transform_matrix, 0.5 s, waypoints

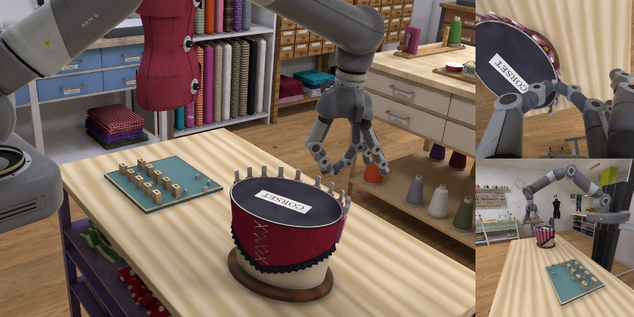R 657 -293 1036, -5 4 -100, 88 -47 -7, 2, tips 0 -15 175, 30 100 175, 0 10 177, -30 107 171. Base. Camera -201 -898 1520, 63 65 -42, 73 -68 4
matrix: 0.472 0.880 -0.053 0.657 0.881 -0.470 0.043 -0.293 0.013 -0.067 -0.998 1.036; gripper: 0.002; thumb: 0.000 -0.015 0.175; index: 0.030 0.100 0.175; middle: 0.000 0.010 0.177; ring: -0.030 0.107 0.171
base: 0.000 0.000 0.000

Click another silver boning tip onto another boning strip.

matrix: 0.430 0.901 -0.056 0.655 0.903 -0.428 0.045 -0.332 0.017 -0.070 -0.997 1.020; gripper: 0.000; thumb: 0.000 0.001 0.168; index: 0.030 0.099 0.175; middle: 0.000 -0.014 0.165; ring: -0.030 0.108 0.170
